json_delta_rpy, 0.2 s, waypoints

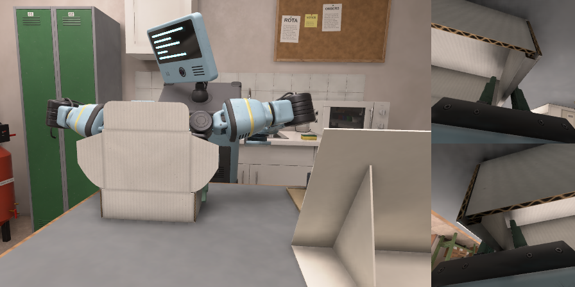R 581 -188 29, 51 -1 -86, 2 100 0, 30. L 580 41 47, 50 0 -87, 0 100 -1, 31. Base. Camera 1279 123 300, -99 -5 -15, -5 100 2

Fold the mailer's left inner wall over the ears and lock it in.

{"right": {"position": {"x": -5.3, "y": 0.1, "z": 33.1}, "rotation": {"roll": 0.0, "pitch": -0.3, "yaw": 0.0}}, "left": {"position": {"x": -6.6, "y": 11.6, "z": 52.2}, "rotation": {"roll": -0.3, "pitch": -0.7, "yaw": 3.8}}, "base": {"forward": -0.1, "left": 0.1, "turn_left": 0.0}}
